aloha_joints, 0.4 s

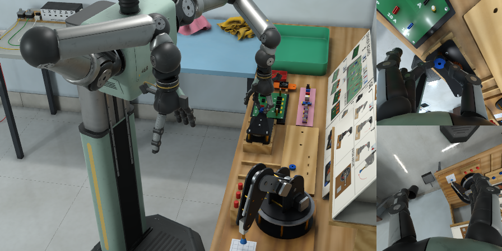R joints 158 51 -131 125 -83 40 61, 399 -296 456, 1 0 -100, 0 100 0, 126, tips 0 -75 145, 23 74 147, 0 74 147, -23 74 147. L joints 24 85 -48 120 -72 -16 -84, 330 433 94, -1 1 -100, 91 -41 -1, 17, tips 0 19 144, 23 -79 145, 0 -17 146, -23 -78 145. Torso joints 799. Camera 1134 -1301 1353, -46 68 -57, 84 54 -4
[0.420, 1.477, -0.844, 2.089, -1.253, -0.280, -1.462, 0.14, 0.000, 0.019, 0.144, 0.023, -0.079, 0.145, 0.000, -0.017, 0.146, -0.023, -0.078, 0.145, 2.765, 0.893, -2.293, 2.182, -1.455, 0.697, 1.065, 1.00, 0.000, -0.075, 0.145, 0.023, 0.074, 0.147, 0.000, 0.074, 0.147, -0.023, 0.074, 0.147, 0.799]

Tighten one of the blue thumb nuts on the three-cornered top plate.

[0.422, 1.476, -0.843, 2.079, -1.256, -0.275, -1.514, 0.03, 0.000, 0.017, 0.143, 0.023, -0.078, 0.145, 0.000, -0.012, 0.145, -0.023, -0.078, 0.145, 2.762, 0.891, -2.293, 2.180, -1.453, 0.697, 1.065, 1.00, 0.000, -0.075, 0.145, 0.023, 0.074, 0.147, 0.000, 0.074, 0.147, -0.023, 0.074, 0.147, 0.799]
